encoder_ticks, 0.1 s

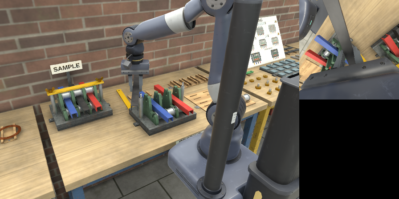R joints -28 16 94 0 69 58, 392 181 202, 0 0 -100, 49 87 0, 28. Torso joints 484. Base. Camera -374 558 633, 75 -44 -50, -50 -86 0
1725,2231,3122,2050,2837,2704,28,484,0,0,2048

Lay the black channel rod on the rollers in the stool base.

1805,2171,3166,2050,2853,2527,0,484,0,0,2048
